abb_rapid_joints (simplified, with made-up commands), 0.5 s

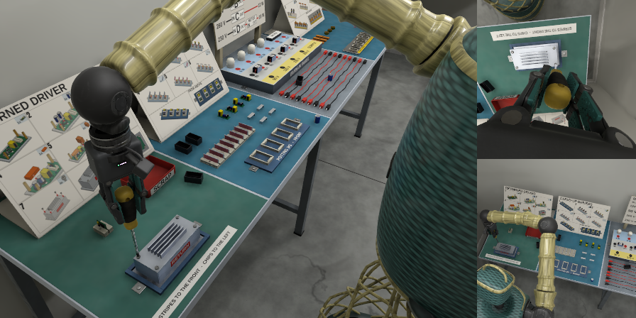R joints 114 -5 72 89 -64 -71 109, 613 313 215, 0 1 -100, 40 92 1, 31. Torso joints 635. Base. Camera 197 647 726, 37 -69 -62, -87 -49 3
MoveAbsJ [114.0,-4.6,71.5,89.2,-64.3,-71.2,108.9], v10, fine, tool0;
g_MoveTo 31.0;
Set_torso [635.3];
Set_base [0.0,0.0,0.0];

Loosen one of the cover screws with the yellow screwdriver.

MoveAbsJ [108.2,-2.9,77.1,89.3,-70.9,-76.8,50.0], v50, fine, tool0;
g_MoveTo 25.4;
